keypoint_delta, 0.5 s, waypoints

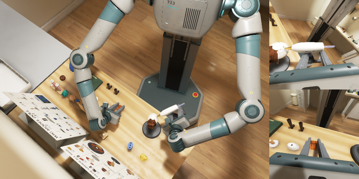R -133 1396 635, 38 64 67, 87 0 -50, 29. L 175 1260 548, 9 52 85, 78 -56 26, 44. Base. Camera 1423, -3 88 47, 100 3 0

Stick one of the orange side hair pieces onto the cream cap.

R500500500507500496493500504 L497499492496503498503498501 B500500500
